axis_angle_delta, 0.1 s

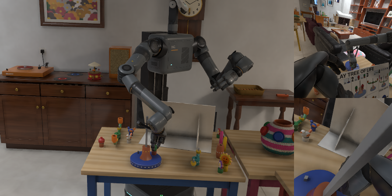R 389 -438 68, -17 -4 -98, -42 91 4, 20, tips 16 29 123, 25 67 124, 6 65 124, -14 43 56. L 457 -50 356, -62 -36 -69, -51 86 1, 54, tips 17 -11 124, 27 -82 125, 6 -82 124, -13 -40 67. Base. Camera 1455 -1453 754, -72 64 -28, 66 75 3

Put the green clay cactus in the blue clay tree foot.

right position: -0.1 0.0 0.0; rotation: 0.16 0.98 -0.10 0.1; gripper: 2.3; thumb: 0.0 -0.1 0.0; index: 0.0 0.2 0.0; middle: 0.0 0.3 0.0; ring: 0.0 0.0 0.0
left position: 0.0 0.0 0.0; thumb: 0.0 0.0 0.0; index: 0.0 0.0 0.0; middle: 0.0 0.0 0.0; ring: 0.0 0.0 0.0
base: 0.0 0.0 0.0
